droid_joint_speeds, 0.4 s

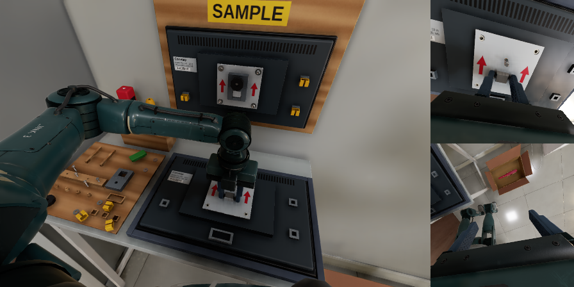R joints 106 79 -74 126 -67 114 -127, 305 -325 317, 0 0 -100, 0 -100 0, 110. L joints 78 38 -92 109 79 -84 -99, 409 127 75, -1 0 -100, 16 -99 0, 34. Torso joints 395. Base. Head 24 41. Camera 106 34 531, 69 31 -66, 41 -91 0

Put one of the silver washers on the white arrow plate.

[0.00, 0.00, 0.00, 0.00, 0.00, 0.00, 0.00, 0.00, 0.06, 0.03, 0.05, 0.04, 0.07, -0.07, 0.05, 0.69, 0.000, 0.000, 0.000, 0.000, 0.00, 0.00]
